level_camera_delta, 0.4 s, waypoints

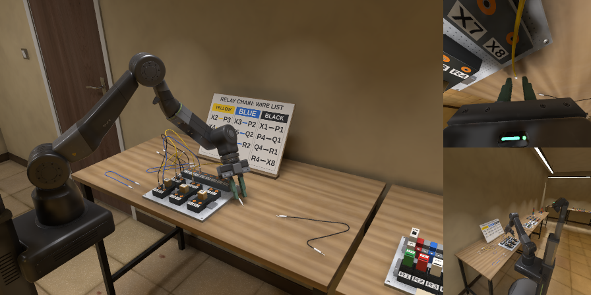R 35 646 1060, 21 86 -47, 91 0 41, 22. Base. Camera 677, -2 39 92, 100 5 0

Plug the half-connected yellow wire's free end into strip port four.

R500507499500500500500 B500500500
